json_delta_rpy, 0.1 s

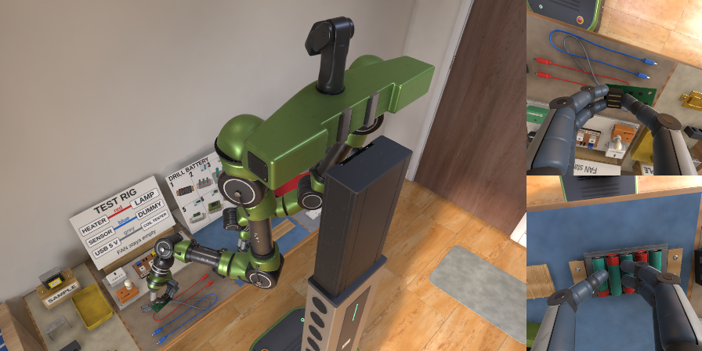R 353 31 37, -12 5 -99, 2 100 5, 17, tips 0 -17 145, 12 17 146, -12 17 146. L 330 445 149, 0 0 -100, -19 98 0, 16, tips 0 17 145, 12 -16 146, -12 -16 146. Base. Camera -474 640 1409, 57 -48 -67, -66 -75 -2

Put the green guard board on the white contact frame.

{"right": {"grip": 0.16}, "left": {"grip": 0.01}}
